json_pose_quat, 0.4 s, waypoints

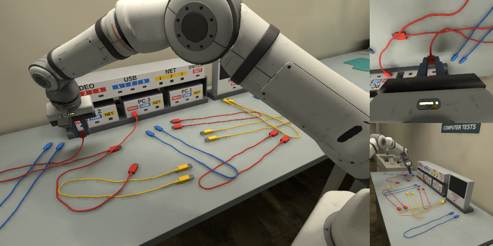R 750 285 73, 31 -10 -94, 30 95 0, 18. Camera 141 381 412, 65 -55 -53, -67 -74 -5
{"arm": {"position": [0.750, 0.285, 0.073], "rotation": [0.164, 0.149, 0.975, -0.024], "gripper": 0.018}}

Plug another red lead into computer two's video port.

{"arm": {"position": [0.791, 0.275, 0.055], "rotation": [0.166, 0.145, 0.975, -0.022], "gripper": 0.000}}
